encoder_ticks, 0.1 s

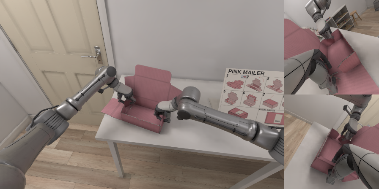R joints 50 40 -63 107 59 -57 5, 599 -37 43, -1 -4 -100, 39 92 -4, 1, tips 17 36 122, 20 56 120, 7 49 65, -11 47 60. L joints 45 32 -28 76 81 -82 -63, 696 179 46, 7 -3 -100, 4 100 -3, 18, tips 16 -27 122, 17 -75 123, 7 -47 80, -11 -43 71. Torso joints 789. Base. Camera 136 10 644, 73 10 -67, 13 -99 0
2617,2498,1335,3263,2718,1405,2103,1,17,36,122,20,56,120,7,49,65,-11,47,60,2564,2410,1727,2915,2964,1113,1333,18,16,-27,122,17,-75,123,7,-47,80,-11,-43,71,789,0,0,2048

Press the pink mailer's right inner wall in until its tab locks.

2611,2492,1330,3252,2716,1411,2100,0,20,62,112,23,43,112,7,48,68,-11,47,61,2552,2404,1723,2939,2939,1138,1364,16,16,-27,123,17,-71,124,7,-47,80,-10,-43,72,788,0,0,2048
